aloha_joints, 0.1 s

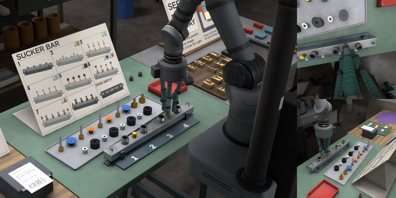R joints 47 -48 27 132 -7 24 -38, 442 -112 79, 0 0 -100, 55 -84 0, 26. Torso joints 822. Camera -469 1064 1046, 55 -64 -53, -74 -67 5
[0.823, -0.839, 0.467, 2.311, -0.117, 0.424, -0.659, 0.20, 0.822]

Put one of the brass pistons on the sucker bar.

[0.743, -0.819, 0.438, 2.223, -0.151, 0.563, -0.639, 0.20, 0.822]
